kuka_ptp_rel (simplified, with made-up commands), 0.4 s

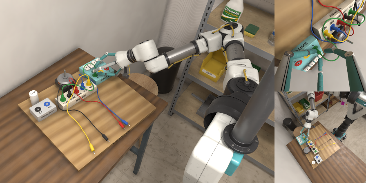R joints 87 70 -107 125 30 -39 63, 653 -224 912, 69 28 -66, 62 24 75, 28, tips 0 -20 199, 18 11 200, -18 11 200. Torso joints 318. Camera 64 488 1807, 30 -60 -74, -81 -57 13

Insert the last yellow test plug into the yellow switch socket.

PTP_REL {A1 8.32, A2 -0.50, A3 -0.92, A4 5.42, A5 11.70, A6 -8.27, A7 -1.07}
GRIP(25.9)
SET_index({index_x -4.8, index_y -3.4, index_z -2.3})
SET_middle({middle_x 4.0, middle_y -2.7, middle_z -1.0})
